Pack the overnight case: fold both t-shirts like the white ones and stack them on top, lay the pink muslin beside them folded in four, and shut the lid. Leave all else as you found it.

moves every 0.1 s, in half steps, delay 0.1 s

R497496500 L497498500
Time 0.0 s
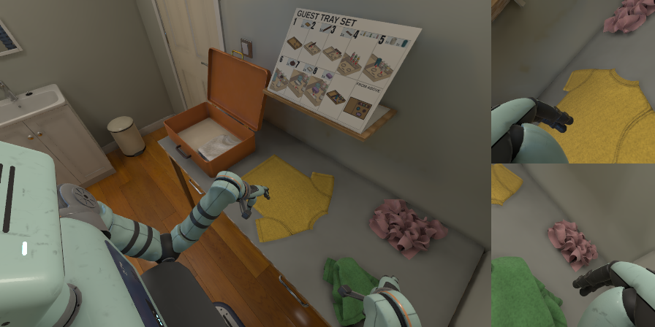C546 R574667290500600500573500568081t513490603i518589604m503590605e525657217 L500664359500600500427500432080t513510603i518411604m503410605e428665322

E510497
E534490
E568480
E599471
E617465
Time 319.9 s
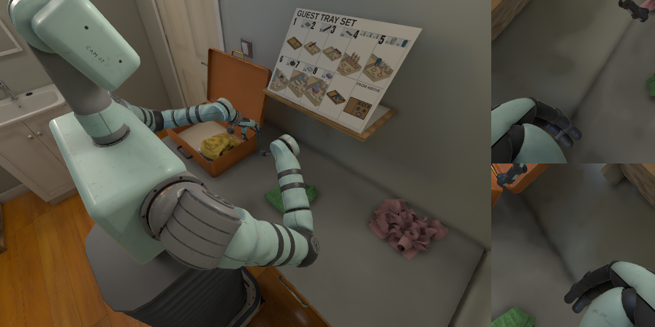C546 R529660410504600508546491588034t513516604i518563605m503563605e520637315 L492660451508600503408509462035t513485604i518437605m504436605e393629445

B500562500
B500565500
B500566500
R497498500 B500565500
B500564500
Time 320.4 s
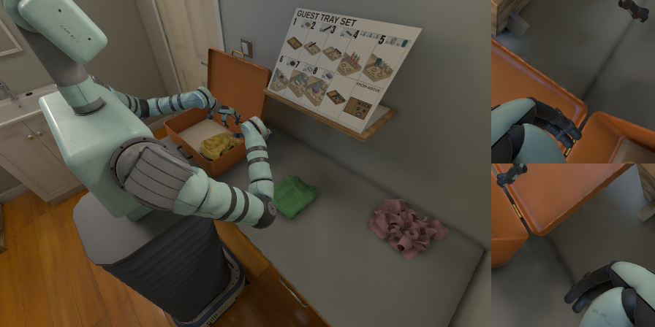C546 R507660434504600508546491588034t513516604i518563605m503563605e502637335 L470660474508600503408509462035t513485604i518437605m504436605e374629466

B500560501
B500555501
B500548500
B500540500
B500531500
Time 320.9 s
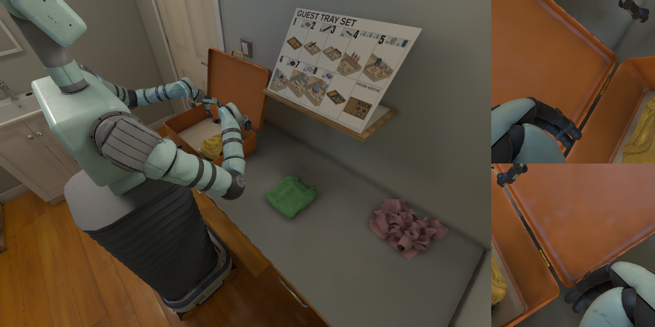C546 R485660458504600508546491588034t513516604i518563605m503563605e477637362 L448660499508600503408509462035t513485604i518437605m504436605e350629492

B500521500
B500511500
hold
hold
hold
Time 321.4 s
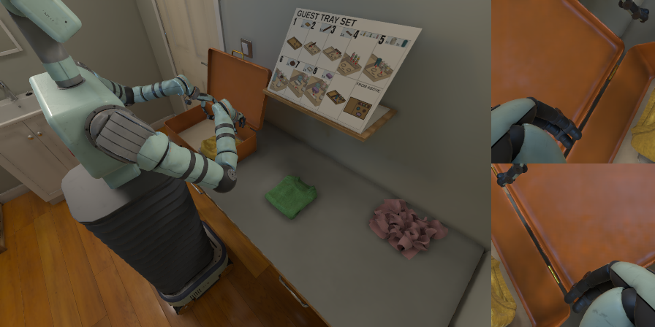C546 R481660462504600508546491588034t513516604i518563605m503563605e474637366 L444660503508600503408509462035t513485604i518437605m504436605e346629497

hold
hold
R496500513497502500500 L508508500499498501500
R497506524496504502500 L524520495
R497514533496504502500 L536530490499496504500
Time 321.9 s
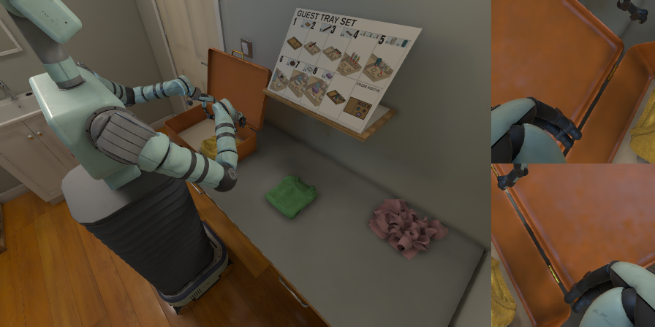C546 R481661465504600506548493588034t513516604i518563605m503563605e473637369 L447663502507600502408508461035t513485604i518437605m504436605e349630496

R497522538494506503500 L543536488499494507500
R499526537494506503500 L541540488498494509500
R497530530494506503500 L535540491497496506500
R497532521494504503500 L524540495497496503500
R498536514497504503500 L515540495499496501500
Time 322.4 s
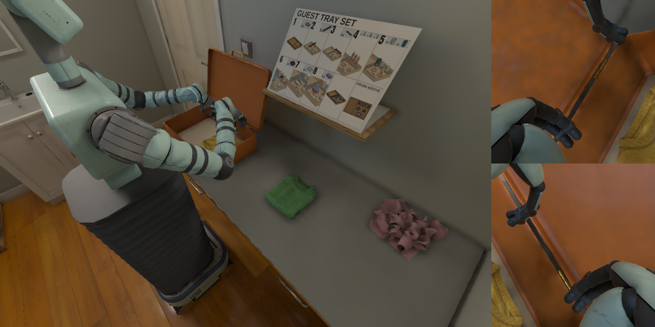C546 R481669473501600501552499585034t513516604i518563605m503563605e470635379 L456673501501600500410501457035t513485604i518437605m504436605e359632492

R498542509 L513540495
R500548506 L511540494
R499556504 L508540494
R500558503 L506538497
R500548500 L501530499
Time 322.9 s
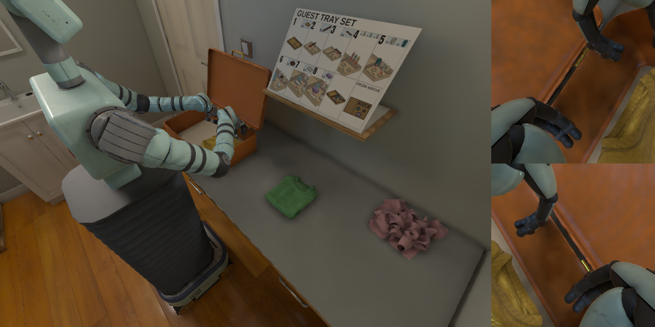C546 R480683476500600500553500585034t513516604i518563605m503563605e467636382 L459686500500600500410500456035t513485604i518437605m504436605e364635488

R499532499 L500518497
R499514499 L500508497
R499502499 L499500499
hold
hold
R500506497 L500506497
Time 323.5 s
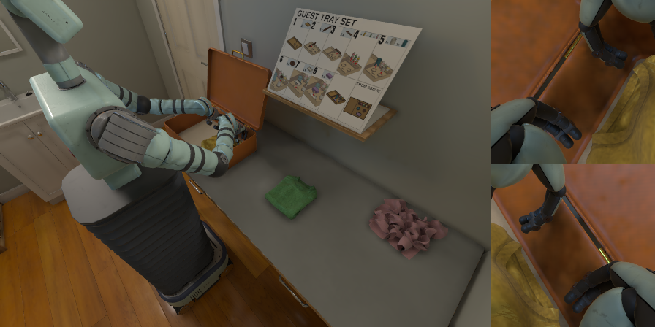C546 R481690477500600500553500585034t513516604i518563605m503563605e465637383 L460690500501600500410500456035t513485604i518437605m504436605e365636486

R498516496 L501514496
R498520496 L501516496500500503500
R500518497 L501518496
R499518499 L501518496
R498524496 L498522496
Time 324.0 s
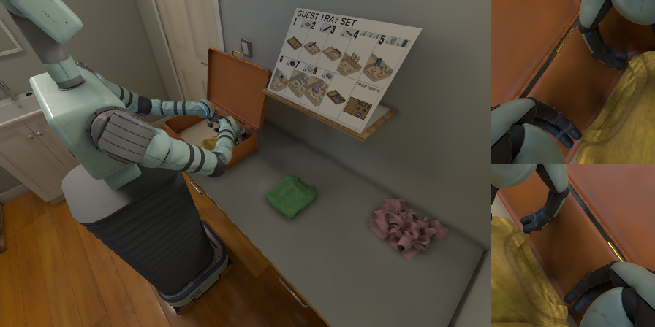C546 R480694476500600500553500585034t512517604i518563605m503563605e464637384 L460693499500600500410499456035t511484604i518437605m504436605e367636485

R500524497t501497501 Lt503502501
R500520497500500500500t503491502 L497520497t506507502
Rt504484504 Lt507514504
Rt505479505 Lt508520505
Rt506477505 Lt509522505
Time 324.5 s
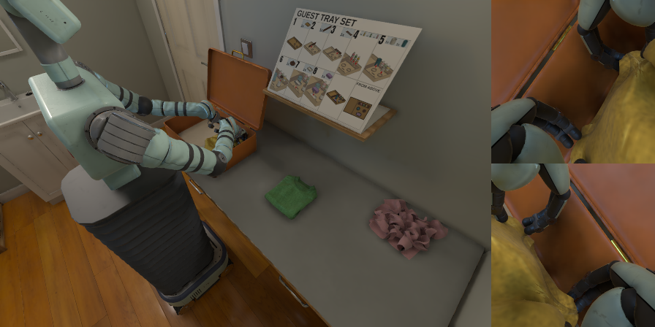C546 R481695477500600500553500585022t509529601i518563605m503563605e464637384 L461694499499600500410500456022t509471601i518437605m504436605e368637484

Rt508475504 Lt509524504
Rt508476503 Lt509523502
Rt508478502 Lt509523502
Rt507482501 Lt509522501
Rt504493501i500498500m500497500 Lt505510502i500502500m500501501
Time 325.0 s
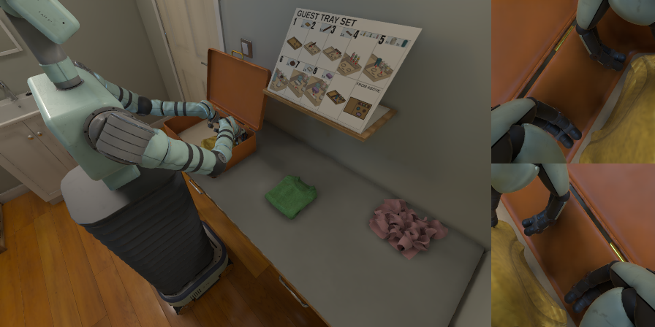C546 R480694477500600500553500585037t512513604i518563605m503563605e464636384 L461694499499600500410499456032t512482604i518437605m504436605e368636484

Rt500502500i500497500 Lt502500500m500500501
R498520493t499507500i500499500m500499500 Lt502484497i500508498m500503499
Rt501523498i499492498m500497498 L498500493t502495499i500503500m500504500
R500518492t502504500i500496500m500495500 Lt501496500i500503501m500507500
Rt502507500 L499498499t500499501i500501501m500504501
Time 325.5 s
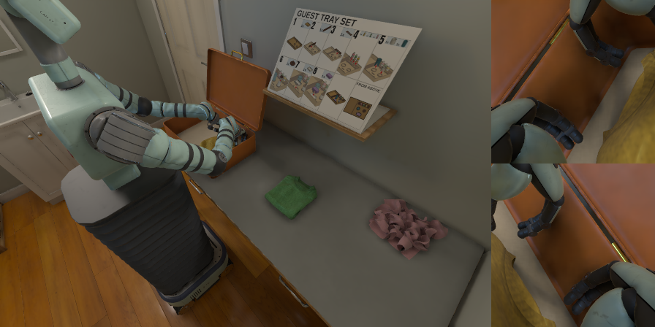C546 R480694476499600498552502585038t511507604i517557604m503559605e464637384 L460696498499600500410499456024t513478604i518442605m504440605e367637484

Rt502499501i500497501m500495501 Lt501496501i500505500m500506500
R500518494m500495500 L500500500i500506500m500505500
Rt502500501i500496500m500494500 L499498499t501496500m500505500
R500518492i500495500m500494500 Lt500495500i500505500m500505500
Rm500495500 L499498499t500495500i500506500m500505500
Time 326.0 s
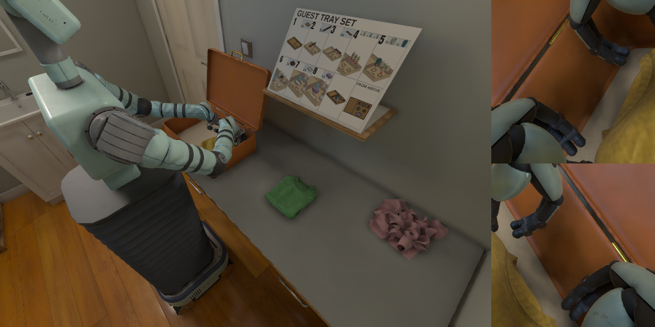C546 R480694476499600498553502585035t510505604i518553605m503551606e464637384 L459696498500600500410500456013t513474605i518448605m504448605e366638484

Ri500495500m500494500 Lt500495500i500506500m500505500
R500518494i500495500m500494500 Lt500495500i500506500m500505500
Ri500495500m500494500 Lt500495500i500506500m500506500
Ri500495500m500494500 Lt500495500i500506499m500506500
Ri500495500m500495500 Lt500495500i500506499m500506500
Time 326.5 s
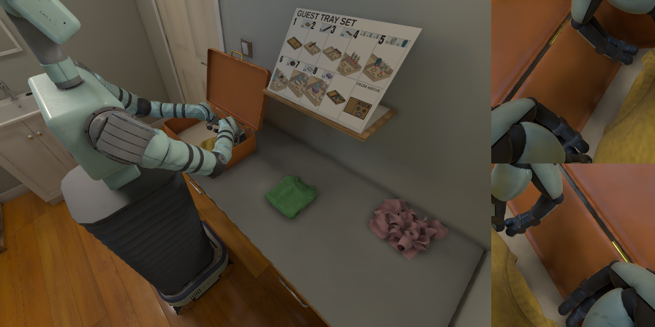C546 R479694475499600498552502585029t509503604i518547605m503543606e464637384 L459696498500600500410500456000t513467605i518455606m504455606e366638484

Ri500494499m500496499 Lt500494499i500505498m500506499
Ri500494498 Lt500492499i500503499m500503499
Rt504513500i499494498m501497498 L501500499t502485494i499508496m500505497
Rt505527497i498488494m501493496 Lt504471487i497516492m501509495
Rt506542490i497480488m502489493 Lt506458475i495526484m502515491
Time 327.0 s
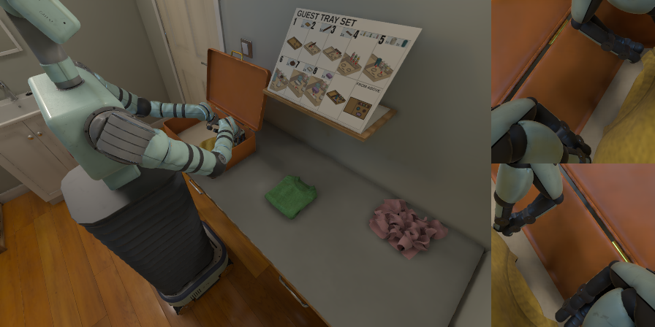C546 R479694475499600498553502585021t509504604i517538604m503537605e464637384 L459696498500600500410500456000t512465606i519459605m504460606e366638484

Rt507544485i497479485m501489493 Lt507460474i495527483
Rt505531486i498486490 Lt507465477m503513492
Rt506530486m501494496
Ri497486489 Lt508474481
Rt506529485 Lt508474481
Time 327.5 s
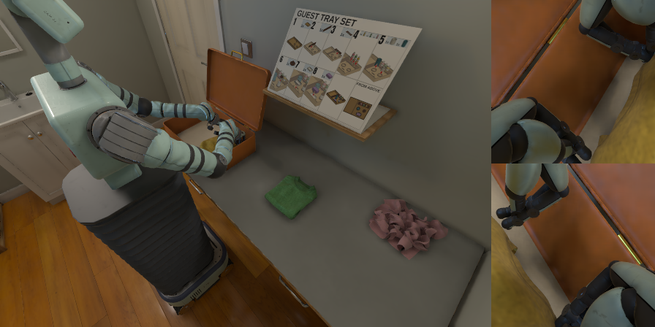C546 R480697475500600499553501585000t510527602i516529600m504531602e463638383 L459697498499600500410499456000t510449600i518463603m504467602e366638484

Rt507529485
Rt507529485
hold
hold
hold
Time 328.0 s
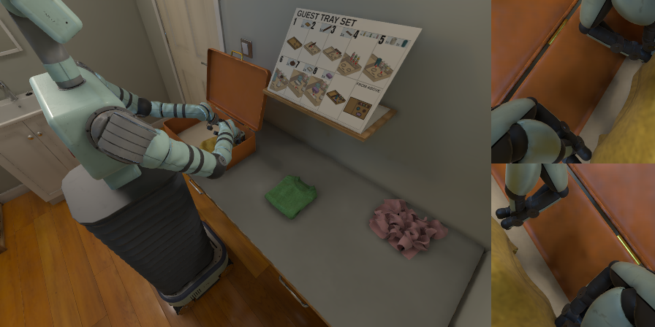C546 R480697475500600500553500585000t510530602i516530600m504533603e463638382 L459697498499600500410499456000t511449600i518464603m504467602e366638484

hold
Li496522485
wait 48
R500494497 L500492500t508475482i496520486m501507495
R500490497501500499500 L501486501t505485491i498513492m500502498
R499488499 L501482501t503507502i500498500m499492502
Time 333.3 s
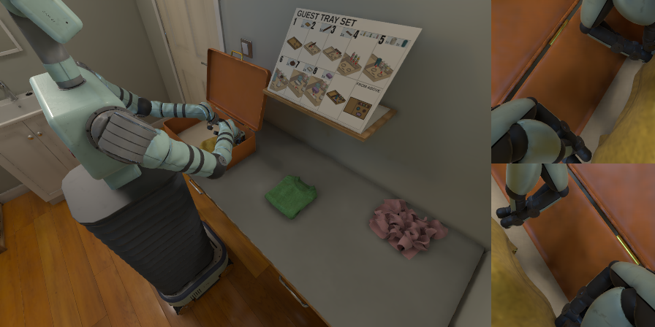C546 R480696475500600500553500585000t510530602i516530600m504534603e463638382 L459696498499600500410499456000t511449600i518465603m504467602e366638484

R500488497501500499500e508496497 L503480500501500499500t502513504i501494502m499491503
R500488497 L501478501t501519505i501490502m499489503
R500486497501500499500 L500478500t501515505i501493501m499489504
R497486497 L499480499t500521506i501488501m498487503
R497490497 L497480497t500517506i501492502m498487505
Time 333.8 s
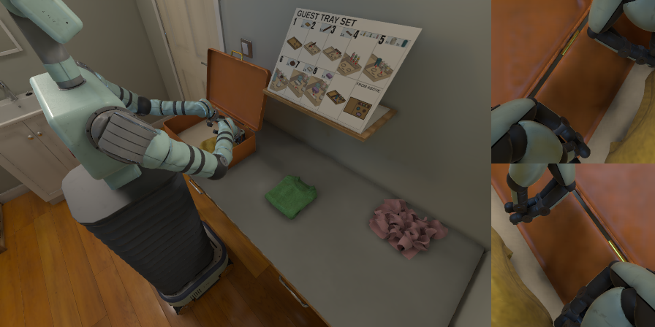C546 R480694475501600501553498585000t510530602i516530600m504534603e464638381 L460691499500600500410500456000t511452600i518461602m504465599e365637485

R497490497 L497480497t499522506i502487503m499485505
R497490497 L497482497t499519506i503491504m498487506
R498490496i499488491m501495494 L496482496t499525506i502485504m497483506
R497492494 L493482496t498520506i503490504m498487506
R496494496t507525487i499489492m501496495 L493486496t497525505i503486503m498484506
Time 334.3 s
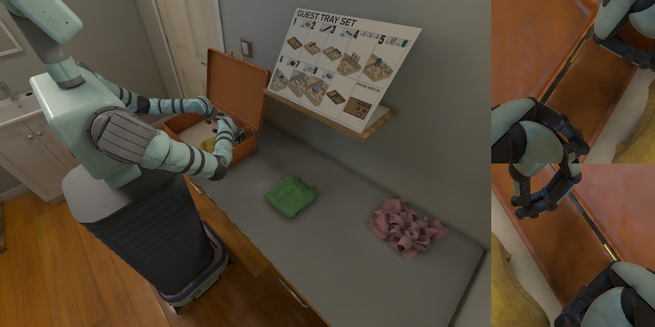C546 R479692474501600501553498585000t510531601i516531601m504535602e465638380 L459686499500600500410500456000t512453599i519458602m503461599e364636486

Rt505516493i500493496m500498498 L496490496t497530505i504481503m497479506
Rt504508497i501498499m500500499 Lt496530505i504481504m497480506
R500496497t503500500i502503501m500502501 Lt499517502i501490502m500488502
Rt502492502i503507503m500504503 Li499497500
Rt502491501i504508503m500505503 Lt502502500m502498500
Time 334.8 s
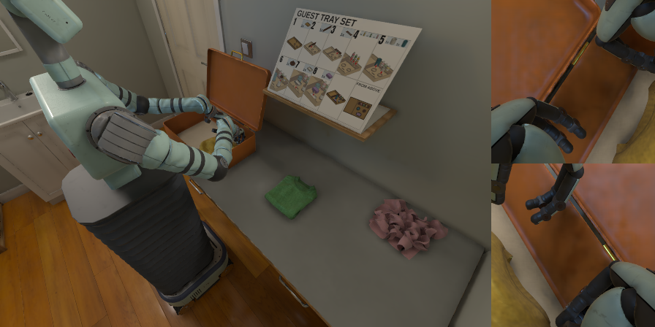C546 R479691474501600501553498585000t509529602i516534602m503538603e465638380 L458685498500600500410500456029t509482604i523439606m501440605e363636486

Rm500503501 Li498500499
Rt501500501i501505502m500502501 Li497500500m501500500
Rt501504501i500503501 Lt501500500
Li498500500
Rt501505501i499500500
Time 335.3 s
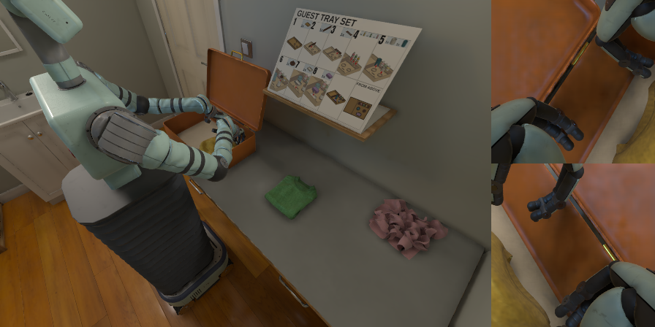C546 R479691474501600501553498585005t512525604i519543605m503543606e465638380 L458685498500600500410500456031t511483604i519439606m503439605e363636486

R499496499i499504500m500505499 L499496499
R499488499501498501500t500504500i499504500 L497492497500504500500t501500501i499500500
R499478499501496501500t501504499i499500499m501502499 L497486497500506500500i499499500
R499470499500494500500i499500499m501501500 L496482499500510500500t501500500
R500466497499492501500t501499500i500503500m500503500 L493480499500512500500t501501500m501499500
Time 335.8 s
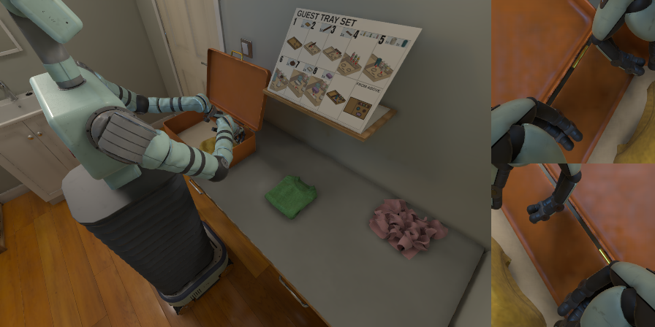C546 R479689474501600502551498586003t512530604i518545605m503546605e465638379 L458684498500600500409500459031t512483605i518439605m503439605e363636487

R499464499499492501500t500496501i500507501m500506501 L491480498500512500500e492484520
R499466499500492500500 L491480498500514500500i500499500m500498500
R500470500500490500500t500494500i500507500m500506500 L491482498500514500500t500501500
R500474497499490501500t500498500i500502500m500502500 L490486496500514500500t500501500i500499500
R500480497499488501500t500495500i500505500m500505500 L490490496499516501500i500499500
